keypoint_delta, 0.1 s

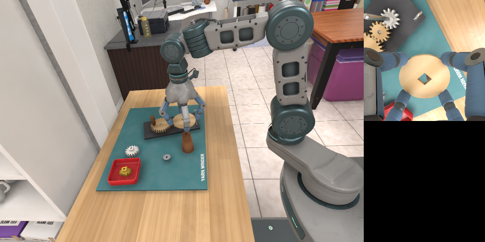R -42 471 602, 0 100 0, 18 0 -98, 78, tips 0 -48 157, 48 0 157, 0 49 157, -48 0 157. Base. Camera 607, -7 62 78, 99 10 0

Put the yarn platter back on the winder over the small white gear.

R496481547504500485498500513t500509498i484500496m500484496r515500497 B500500500
